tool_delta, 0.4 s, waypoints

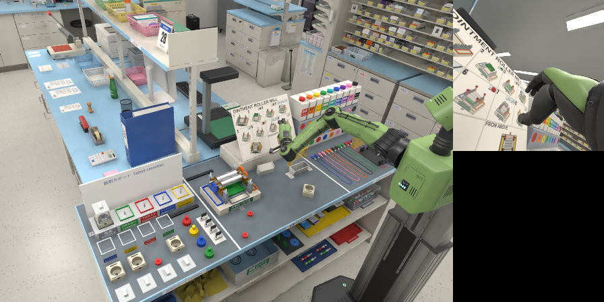R 352 960 1563, 2 44 90, 1 -90 44, 52, tips 15 13 125, 23 81 125, 6 81 125, -10 40 66. Base. Camera 1209, 3 58 81, 100 -5 0

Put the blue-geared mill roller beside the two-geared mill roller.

R499501500500499500501t500500500i500500500m500500500r500500500 B472503354
